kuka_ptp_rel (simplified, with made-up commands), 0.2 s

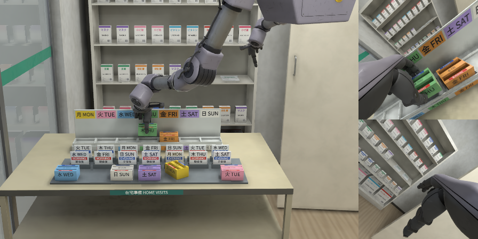R joints 65 13 7 124 25 -123, 769 -443 308, 25 -39 -89, 82 -40 41, 96, tips 15 -12 123, 26 105 124, 5 106 125, -16 106 122, -40 102 103. L joints 16 13 60 53 -43 -56, 556 310 107, 16 -10 -98, -86 47 -19, 50, tips 14 -13 124, 23 -79 126, 5 -79 125, -12 -43 55, -28 -39 51. Torso joints 805. Base. Camera -1065 1106 700, 82 -49 -30, -51 -86 0

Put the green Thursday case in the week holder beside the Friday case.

R: PTP_REL {A1 -0.20, A2 0.02, A3 0.45, A4 0.45, A5 0.11, A6 -0.44}
L: PTP_REL {A1 3.48, A2 -0.97, A3 -6.65, A4 1.78, A5 2.07, A6 -4.06}
L: GRIP(35.4)
